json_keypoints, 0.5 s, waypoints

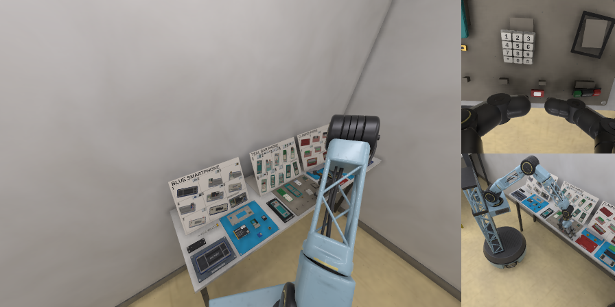R 594 -501 844, 0 0 -100, 36 -93 0, 16, tips 0 -21 158, 30 120 161, 0 18 160, -30 125 157. Base. Camera 27 189 1635, 82 -13 -56, -16 -99 0
{"arm": {"points": [593.2, -500.3, 963.6, 586.9, -483.8, 843.6, 600.1, -517.5, 843.7], "thumb": [0.0, -21.4, 157.9], "index": [30.3, 120.1, 161.1], "middle": [0.0, 18.2, 159.8], "ring": [-30.3, 124.7, 156.9]}, "base": [0.0, 0.0, 0.000]}

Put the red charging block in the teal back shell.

{"arm": {"points": [597.3, -497.6, 954.5, 591.0, -481.1, 834.4, 604.2, -514.8, 834.5], "thumb": [0.0, -21.3, 157.8], "index": [30.3, 123.6, 158.0], "middle": [0.0, 18.1, 159.9], "ring": [-30.3, 125.6, 156.7]}, "base": [0.3, 0.0, 0.001]}
